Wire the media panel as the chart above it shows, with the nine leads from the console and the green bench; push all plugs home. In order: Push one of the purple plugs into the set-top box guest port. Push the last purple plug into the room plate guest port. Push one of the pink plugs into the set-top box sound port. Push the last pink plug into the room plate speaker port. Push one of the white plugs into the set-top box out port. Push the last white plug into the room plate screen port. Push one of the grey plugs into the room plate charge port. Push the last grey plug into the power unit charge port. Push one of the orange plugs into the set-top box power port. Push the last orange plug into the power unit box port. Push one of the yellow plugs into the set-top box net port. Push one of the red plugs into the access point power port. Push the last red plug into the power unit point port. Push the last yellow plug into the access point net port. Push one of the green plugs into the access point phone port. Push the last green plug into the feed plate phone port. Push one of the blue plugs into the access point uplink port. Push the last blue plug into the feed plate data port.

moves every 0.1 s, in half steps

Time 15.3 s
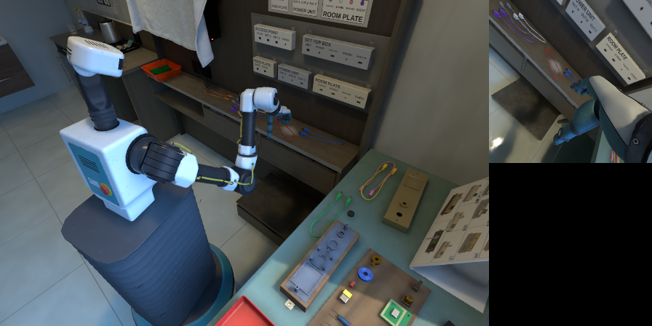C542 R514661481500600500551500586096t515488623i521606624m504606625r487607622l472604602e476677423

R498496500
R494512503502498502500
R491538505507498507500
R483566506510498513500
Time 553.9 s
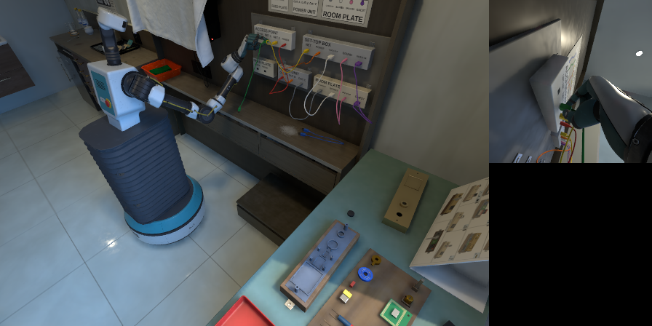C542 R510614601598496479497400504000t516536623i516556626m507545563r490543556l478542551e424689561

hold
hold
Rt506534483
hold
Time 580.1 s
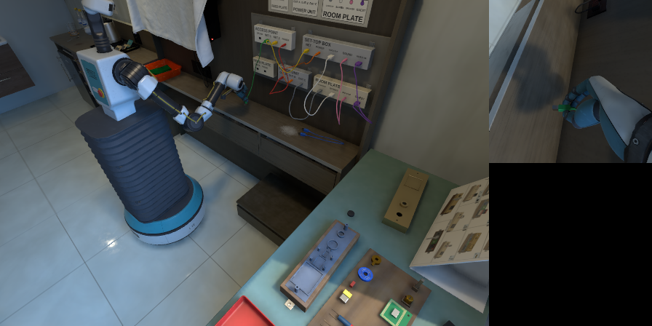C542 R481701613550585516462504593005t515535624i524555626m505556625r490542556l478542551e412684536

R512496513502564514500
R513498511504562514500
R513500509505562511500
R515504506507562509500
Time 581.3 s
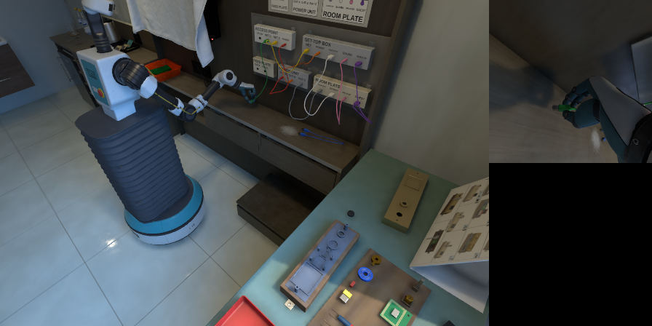C542 R490705616528593477582490557005t515535624i525555626m505556625r490542556l478542551e398686565

R507496495505558473500
R507490495504554467500
R504480496503550459500
R502470496503546455500
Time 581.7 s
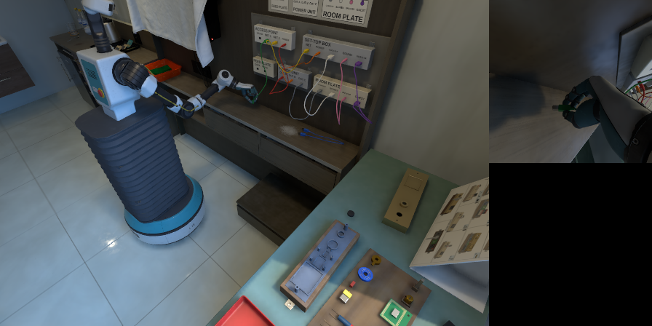C542 R492704614536587467593467516005t515535624i525555626m505556625r490542556l478542551e395684572

R500460496503540451500
R498454498504536447500
R494448501504530443500
R490438503503524439500
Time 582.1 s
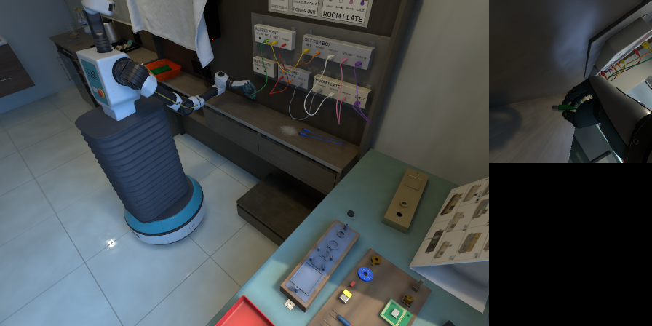C542 R493695614556571457576436492005t515535624i524555626m505556625r490542556l478542551e394682576

R485434506505518437500
R481432506505514437500
R475428509505510437500
R471428511505504437500
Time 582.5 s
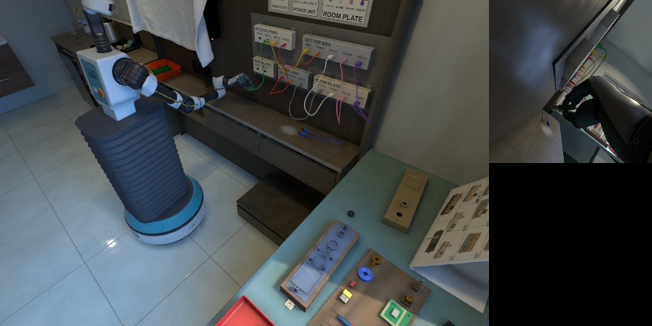C542 R490680615576543452540410483005t515535624i524555626m505556625r490542556l478542551e395680578

R465430512507500437500
R461430512507498437500
R463434510505494439500
R472444501506488445500
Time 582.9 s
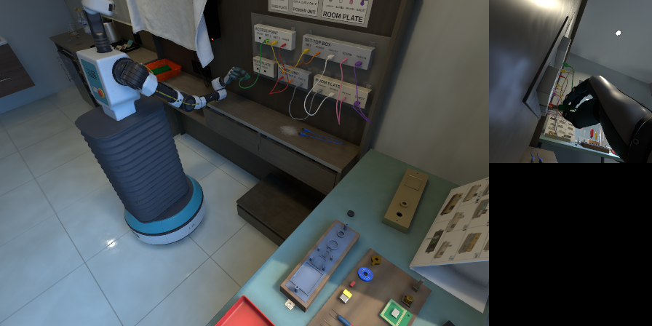C542 R483665618589508455498402478005t515535624i524555626m505556625r490542556l478542551e397679578

R492458485507484457500
R520472467507478471500
R543482453508474481500
R552490446507472487500
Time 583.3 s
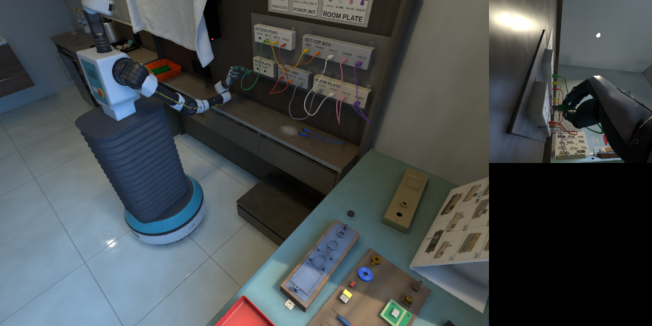C542 R487659613594489468479406471005t515535624i524555626m505556625r490542556l478542551e401682570

R556492443507472491500
R558494443507470491500
R552494448507472491500
R545494455505478493500
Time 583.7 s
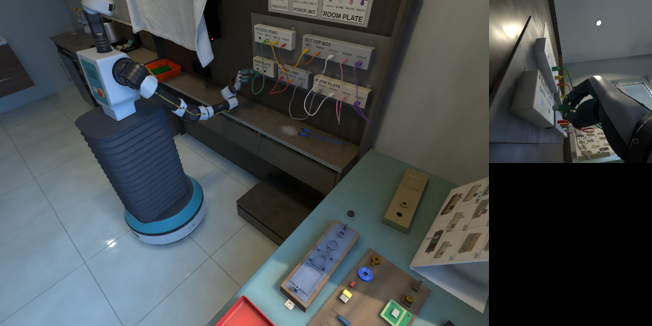C542 R498658604598484485480409463005t515535624i524555626m505556624r490542556l478542551e406685557

R529492469504484496500
R512494485
hold
hold
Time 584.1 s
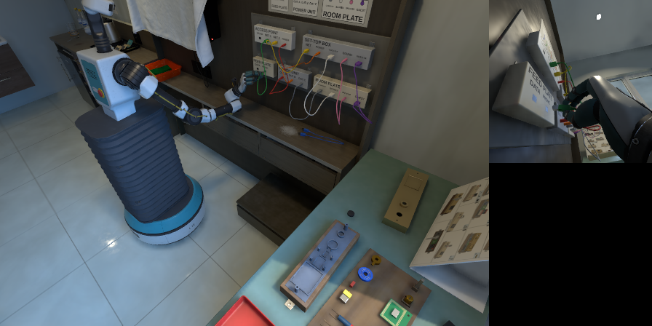C542 R503658599598482494481410460005t515535624i524555626m505556624r490542556l478542551e408684552

hold
hold
hold
R497494506497514506500
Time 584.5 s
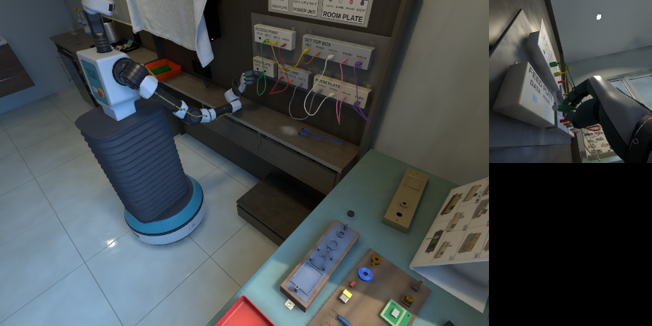C542 R503658599598482493481410460005t515535624i524555626m505556624r490542556l478542551e408684553

R498490514491528511500
R496488521488534515500
R498488518490532515500
R497492510493520511500
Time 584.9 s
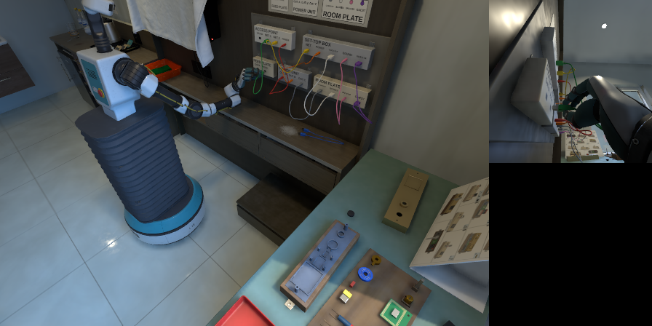C542 R503657601596490475483406470005t515535624i524555626m505556624r490542556l478542551e409681561

hold
hold
hold
hold
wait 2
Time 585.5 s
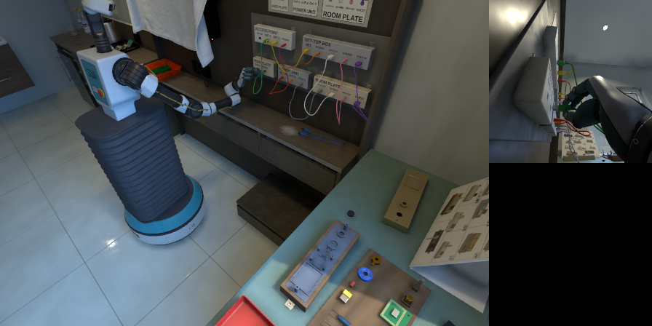C542 R503657602595492471483405472005t515535624i524555626m505556624r490542556l478542551e409680562

R498494502
R500494504
hold
R500496504
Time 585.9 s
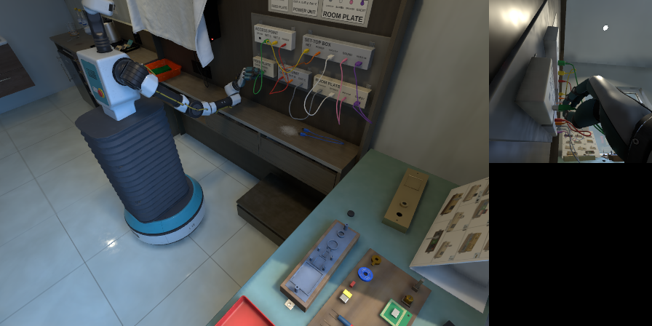C542 R504657602596492472483405472005t515535624i524555626m505556624r490542556l478542551e409680563

R500496504
R502496504
R500496504
hold
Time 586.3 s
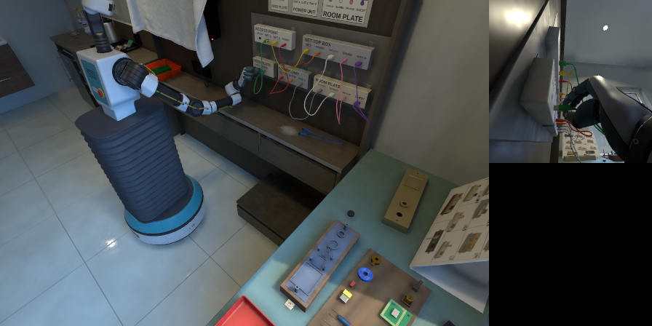C542 R505656603595492471483406472005t515535624i524555626m505556624r490542556l478542551e410679564

hold
hold
hold
R502498504t504532485i495482492m500485492r500501500
R507500507t505536481i495480491m500483491
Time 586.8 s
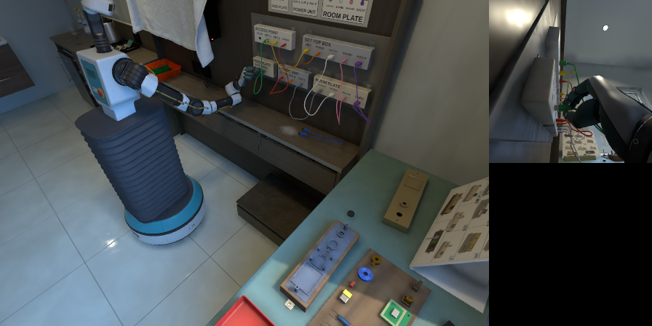C542 R505657603595492471483406472005t515536624i524555626m506556624r490542556l478542551e410678564

R509500511t505537481
R512502513i495479490
R514502513i497478490
R514504513498498500500
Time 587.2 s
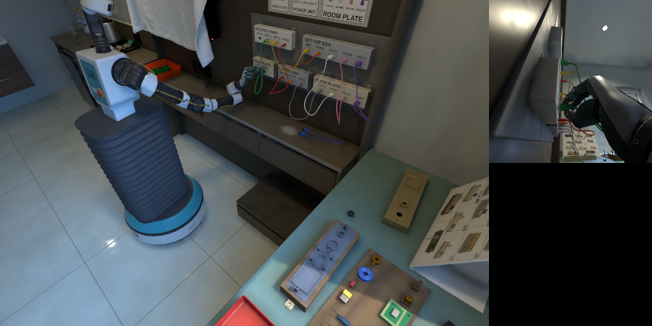C542 R506657604595491471482406472003t513538623i525555626m503556625r490543556l478542551e412675567

R512504513m502481490
R509502509
hold
hold
R509498509
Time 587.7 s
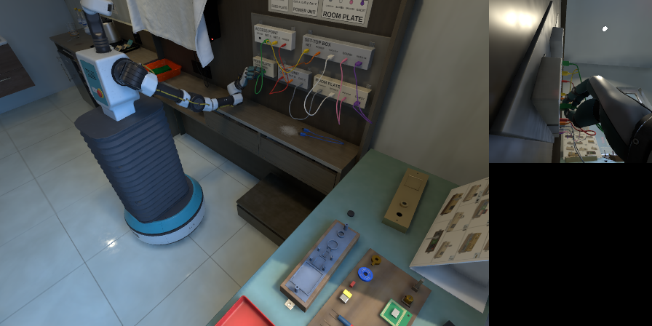C542 R507657605595490471482406472002t513539623i525556626m504556625r490543556l478542551e413674568

R512496513
R510498515
R508500517
R508504517
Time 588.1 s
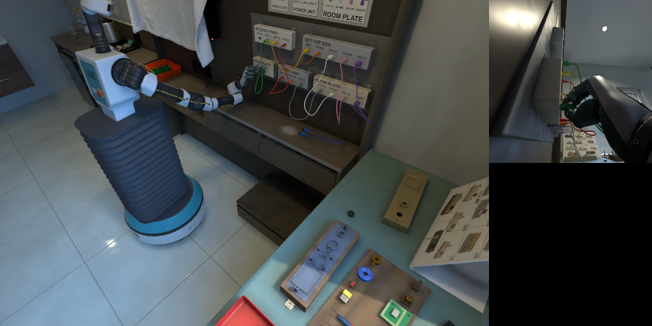C542 R507657605595490471482406472002t513539623i525556626m504557625r490543556l478542551e413673569

R508506517
R510508515
R514508513
R517508510
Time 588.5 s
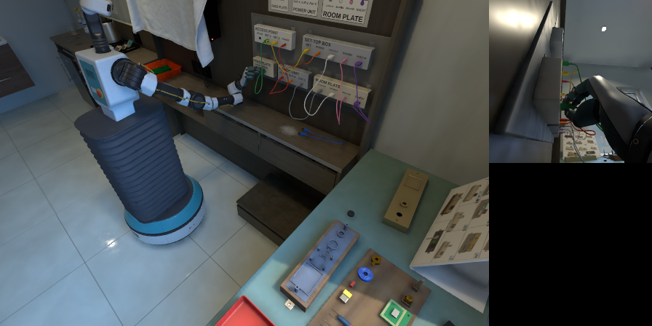C542 R507657605595490470481406472002t513539623i525556627m503557625r490543556l478542551e414672570

R519504508
R517500510
R515498510
R514500513
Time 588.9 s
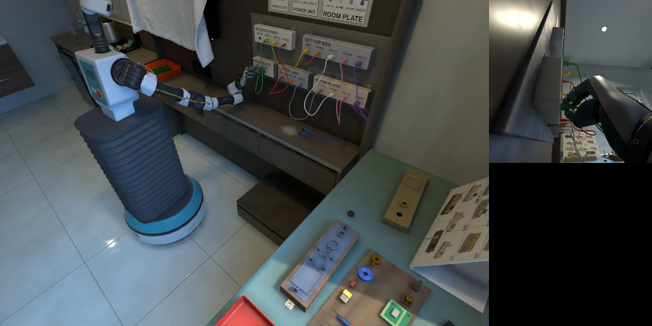C542 R507657605595490471481406472002t513539623i525556626m503557625r490543556l478542551e414673569

R512502513
R510502513
hold
R512502513
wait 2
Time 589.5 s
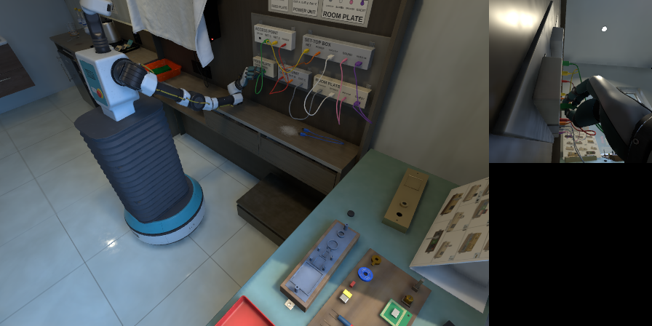C542 R507657605595490471481406472002t513539623i525556627m503557625r490543556l478542551e414673569

R505500507500498500500t506530485i494480491m502482491l500500501
R498496502500500498500t504513494i497493496m502493495r500500503l501498502
R498496500t503493500i498507499m503507499r500497506l501499504
R496496500t503485501i499512499m504514500r500498505l500498504
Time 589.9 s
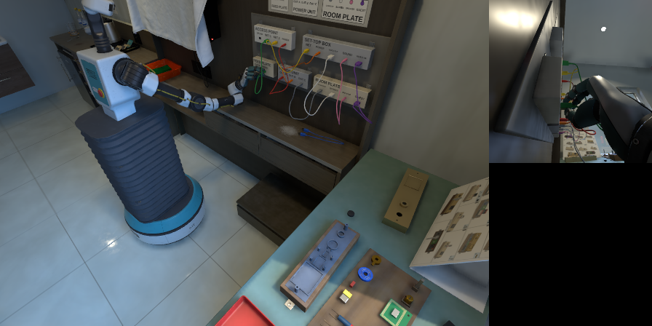C542 R507657605595489470481406472005t513539622i525559626m504559624r490542559l479541553e413674569

R487494506t502482502i500512499m502513501l500499503
R473494511t500488502i499509500m503512502r500500502
R461498512t500496501i499503500m502504501r500500502l500500502
R452498518t500501500m501499500r500500502
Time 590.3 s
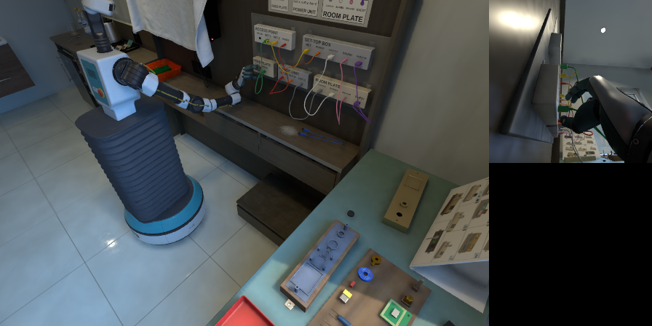C542 R503657607595489471481406472034t515522625i524571625m507573626r490540563l478540556e410676568

R443498527r500500502l500500502
R439498533i500499500m499498500r500500502
R444498535r500500502l501500501
R453498528l501500501
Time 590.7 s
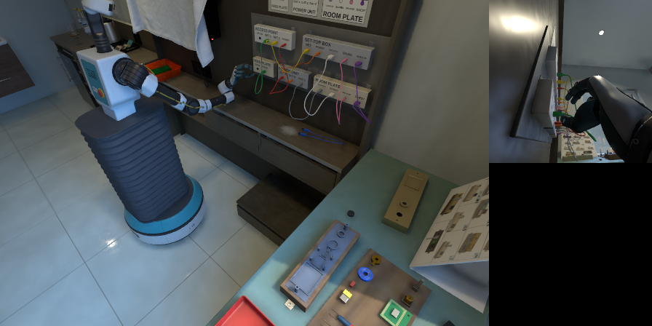C542 R491658614595489471481406472031t515524624i524570625m506570626r490540566l479540558e403680571

R472498515
hold
hold
hold
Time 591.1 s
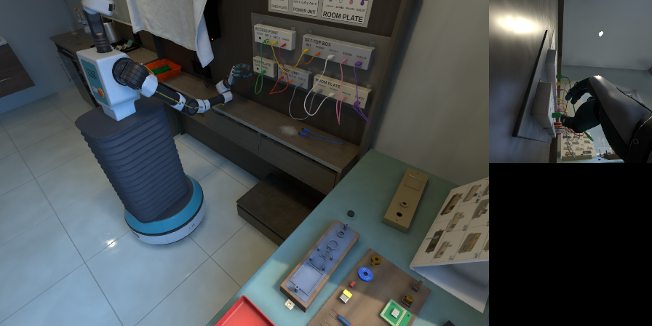C542 R489658615595489471481406472031t515524624i524570625m506570626r490541566l479540559e402681572

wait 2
Rt499496501i499505501m500496498
Rt499485502i497517502m499483486
Rt500473501i496528501m499477469
Rt501470498i495528498m500481460
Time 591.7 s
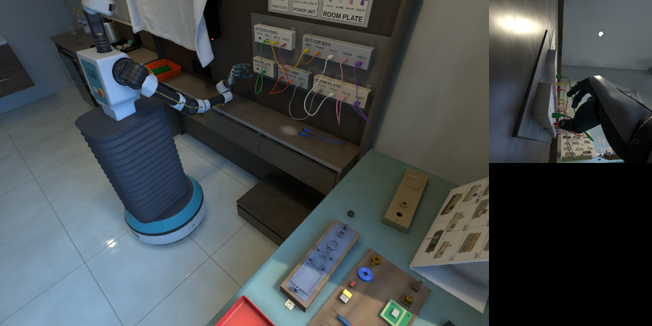C542 R489658615595489471481406472040t514515626i522581627m505558616r490541566l479540559e402681571

Rt501478497i494518496m501492466
Rt500489497m501498485
Rm501498493
Rm500499496
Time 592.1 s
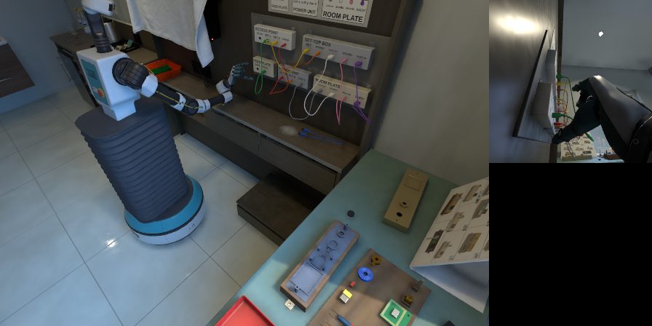C542 R489658615595489471481406472070t515488623i516603625m506544578r490541566l479540559e402681572

hold
R498492498t500508502i500496501
R505470487500496502500t500517502i500488501
R513440474500492502500t500516501i500489500
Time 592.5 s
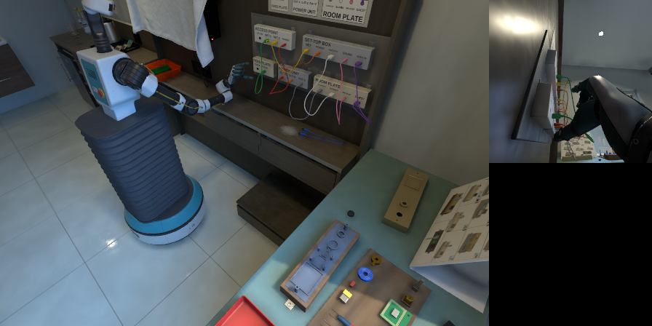C542 R489656615595490472482406472060t515495625i515597626m506543574r490541566l479540559e401682570

R514408462498486502500t500511500i500492499
R505390457498482504500t500509499i500492499
R491380453498478504500t500512500i500488500
R476376450500476504500t500512500i500488500
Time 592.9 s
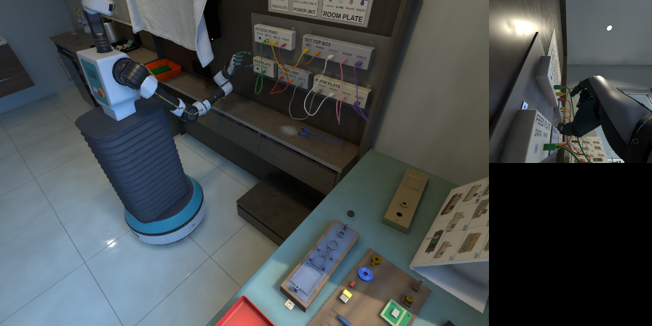C542 R492639608598493481487405471041t515509624i515586625m506543574r490541566l479540559e402686560

R462380450501472506500t500511500i500488500
R454388449503468510500t500509500i500488500
R456408453506464517500t500508500i500495500
R465430462509460523500t500502500i499495500
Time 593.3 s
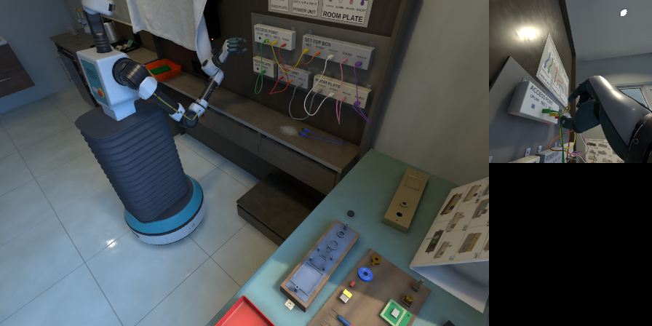C542 R484615597600502506504406467018t515523625i516570625m506543574r490541566l479540559e402689551

R480466482507458529500t500503500
R492496503504456536500t501506498i501492498r500500499
R503526526499454540500t500502500i500498500r500499500
R507544545495454541500t501507498i501492498m500500499r500500499
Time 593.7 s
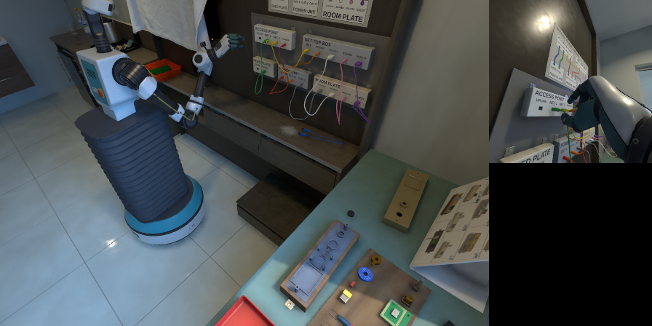C542 R482612597592521533531410469011t515528624i516565625m506543574r490540566l479540559e402689551

R503558560490454539500t501514496i502485496m500500497r500500497l500500498
R496566569486452538500t499498501i499502501m500500501r500500501l500500501
R488572574484450536500t499493502r500500501
R480576575484450534500l500500501
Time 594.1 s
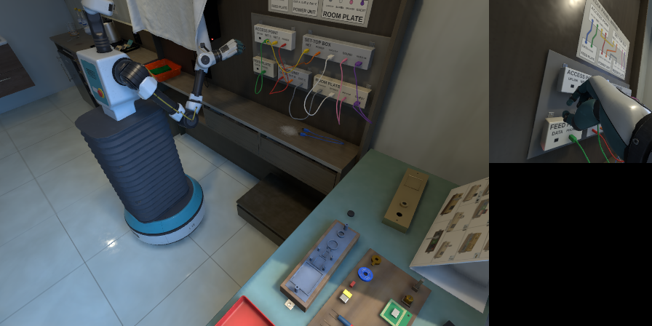C542 R481628612564549559564423495008t515530624i515563625m506543574r490540566l479539559e403688551

R470578572484450532500
R460580569481448530500
R451580562481446528500
R444582555483446528500
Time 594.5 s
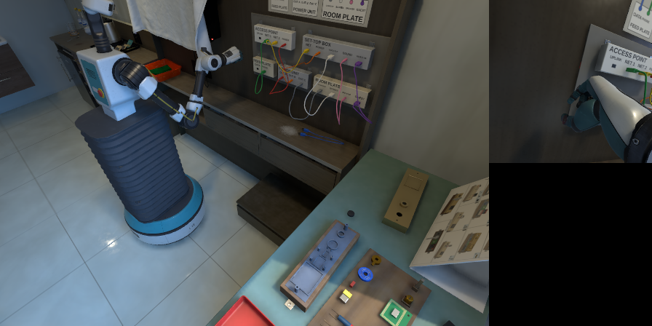C542 R472645627528567569573439530013t515526624i515566626m506543575r490540566l479540559e404688548

R436582541485446528500
R431580528487444528500
R424580509489446527500
R420580489489448529500
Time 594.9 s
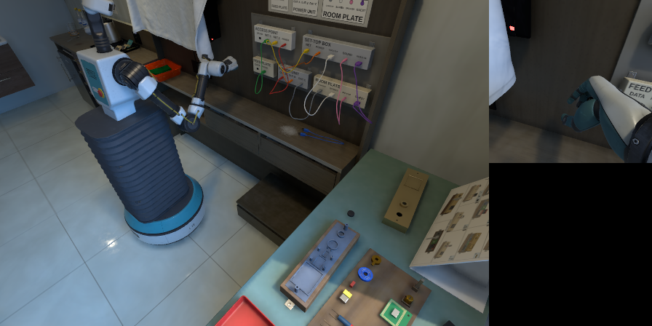C542 R457662633489575565565456562013t515526624i515566626m506543575r490540566l479540559e407688539

R420576465492452533500
R423570444494458535500
R434556435496470533500
R447542438495480527500
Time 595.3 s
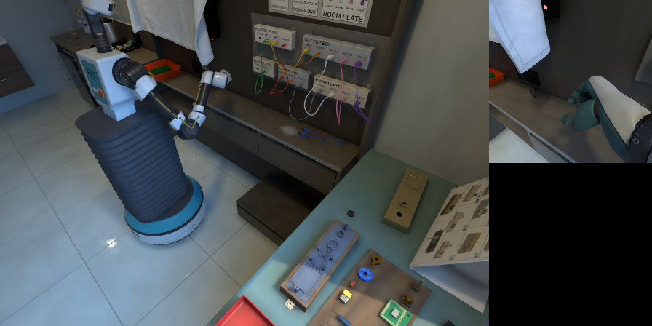C542 R441676624455571554552472581013t515526624i515566626m506543575r490540566l479540559e411682515

R467524459496490519500
R486510483499496508500
hold
hold
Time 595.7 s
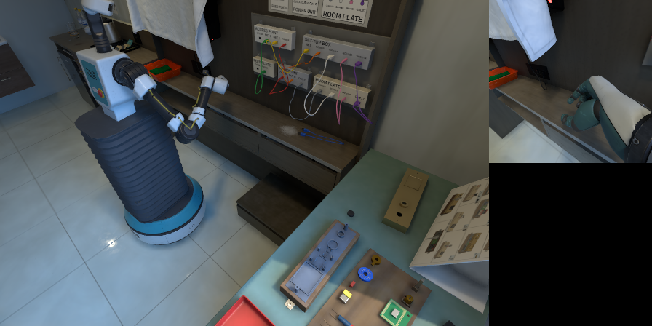C542 R436680618447568551550476583013t515526624i515566626m506543575r490540566l479540559e412678506

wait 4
R498498500
hold
hold
hold
R498500500
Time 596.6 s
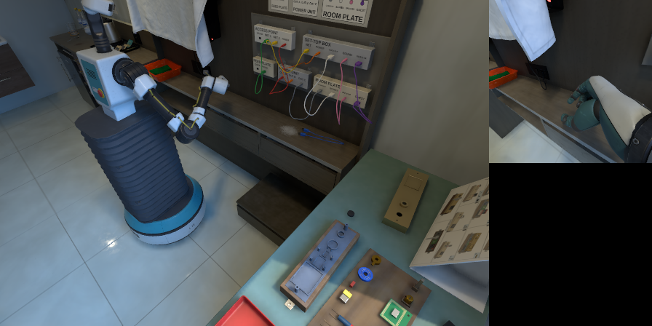C542 R436680618447568551550477583013t515526624i515566626m506543575r490540566l479540559e412678506

R498514500e506508495
R498532500498500500500e509524491
R498550500e511536489
R498552502e511536489
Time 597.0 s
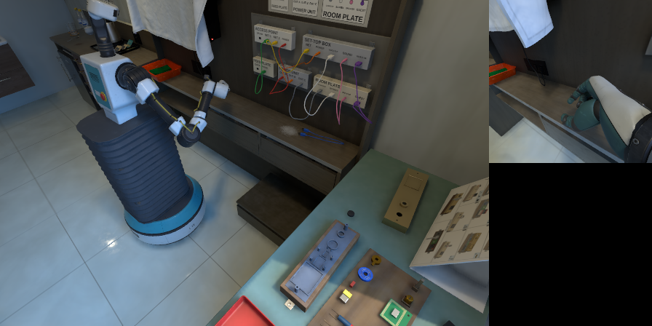C542 R437688618447568550550478583013t515526624i515566626m506543575r490540566l479540559e413682505

R498548500e513532486
R496540500e516526484
R496528500e524516481
R496508500502500500500e524504483
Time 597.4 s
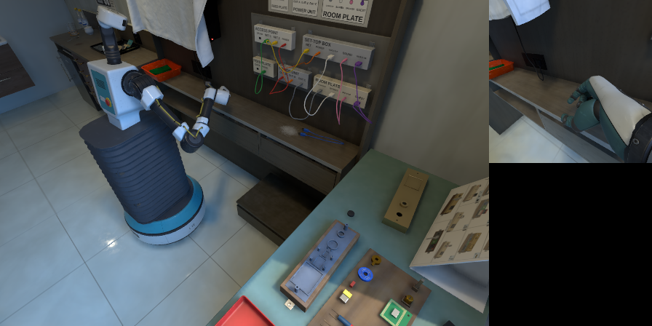C542 R437697618447568550550478583013t515526624i515566626m506543575r490540566l479540559e416689503

hold
hold
hold
hold
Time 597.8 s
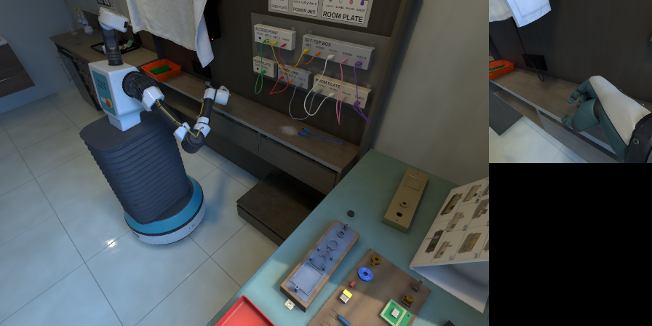C542 R436696618447568551550477583013t515526624i515566626m506543575r490540566l479540559e418689501

hold
B500499500
B498494498
B496486496
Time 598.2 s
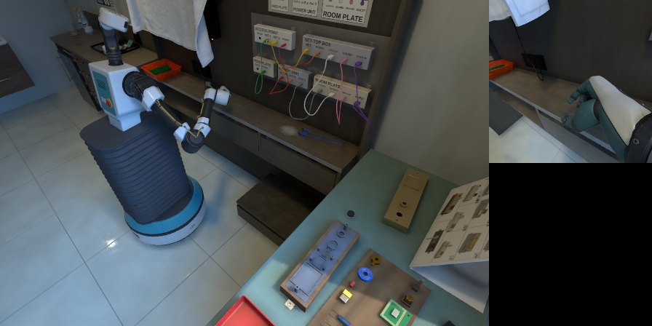C542 R437696617447568551551477583013t515526624i515566626m506543575r490540566l479540559e418689500

B494477494
B492470492
B490464490
B488460489
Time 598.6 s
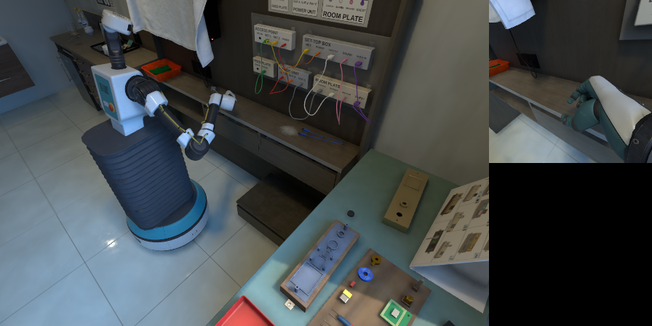C542 R448696601448568552553477582013t515526624i515566626m506543575r490540566l479540559e424688487

B487457489
B487457489
B488458489
B489460489
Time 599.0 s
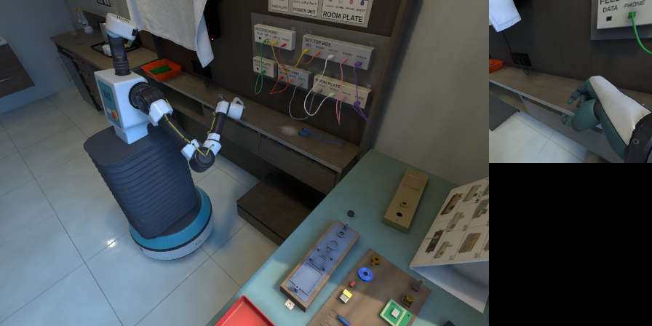C542 R459696581450568554556477580013t515526624i515566626m506543575r490540566l479540559e432689468

B490464490
B492470492
R496496502 B494477494
B496485496
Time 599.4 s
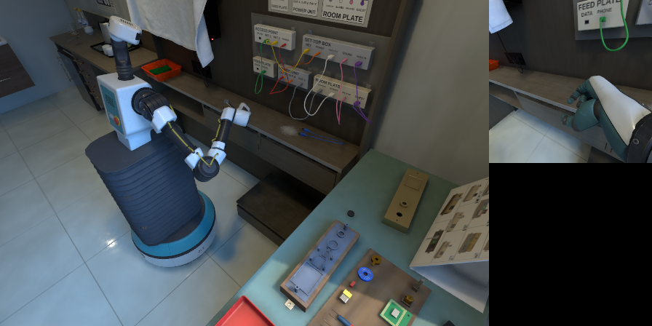C542 R467696567451568555557477579013t515526624i515566626m506543575r490540566l479540559e438689454

B498494498
B500495499
B502488498
B505479496
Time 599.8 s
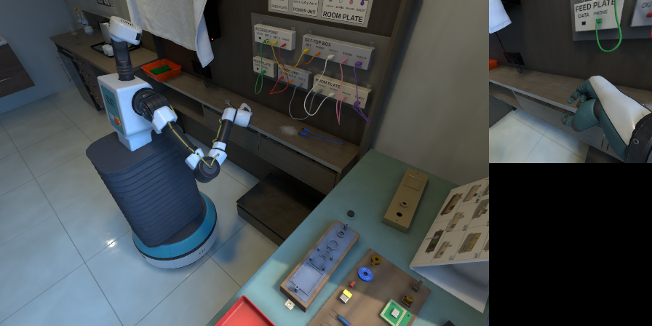C542 R470696565452568555558477578013t515526624i515566626m506543575r490540566l479540559e440689450

B506469495
B507461494
B509454493
B510449491
